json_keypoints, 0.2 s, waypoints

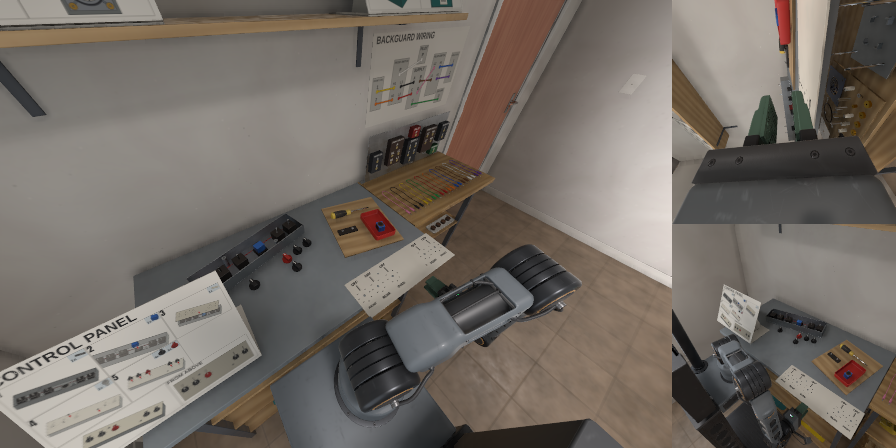R 167 -375 52, 100 -1 -9, -9 -8 -99, 22. Base. Camera 8 122 750, 59 -38 -71, -54 -84 0
{"arm": {"points": [47.7, -374.5, 62.7, 169.1, -373.4, 73.3, 165.5, -376.9, 31.6]}, "base": [0.0, 0.0, 0.000]}

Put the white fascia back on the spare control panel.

{"arm": {"points": [36.3, -378.5, 27.5, 156.6, -375.6, 46.5, 155.9, -376.3, 4.5]}}
